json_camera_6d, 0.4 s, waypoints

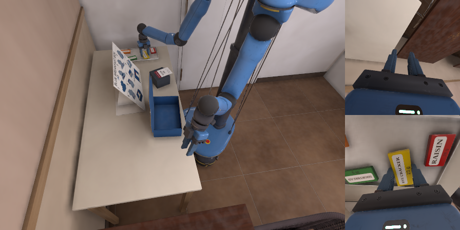R -231 -510 1586, -2 59 80, 91 -32 26, 47. L 63 146 801, -30 81 50, 47 58 -67, 32. Base. Camera 1002, 3 -59 -80
{"right": {"position": [-0.231, -0.510, 1.586], "rotation": [-0.417, -0.737, 0.532, 0.909, -0.324, 0.264], "gripper": 0.047}, "left": {"position": [0.063, 0.146, 0.801], "rotation": [0.831, -0.029, 0.556, 0.466, 0.581, -0.667], "gripper": 0.032}, "base": [0.000, 0.000, 0.000]}

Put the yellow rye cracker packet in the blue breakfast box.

{"right": {"position": [-0.210, -0.494, 1.506], "rotation": [-0.550, -0.699, 0.458, 0.832, -0.413, 0.370], "gripper": 0.045}, "left": {"position": [0.063, 0.146, 0.800], "rotation": [0.831, -0.029, 0.556, 0.466, 0.581, -0.667], "gripper": 0.032}, "base": [0.000, 0.000, 0.000]}
